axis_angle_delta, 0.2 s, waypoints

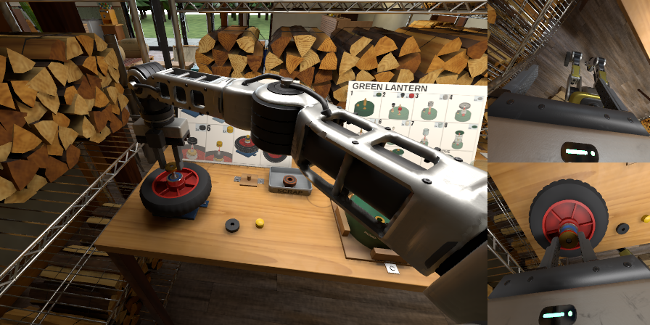R 590 -40 142, 0 0 -100, -52 -85 0, 35. L 257 225 311, 0 0 -100, 0 -100 0, 110. Base. Head -24 37. Camera 119 -35 474, 73 -32 -60, -40 -91 0

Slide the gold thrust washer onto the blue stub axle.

right position: 0.0 0.0 -0.5; gripper: 2.5
base: 0.0 0.0 0.0
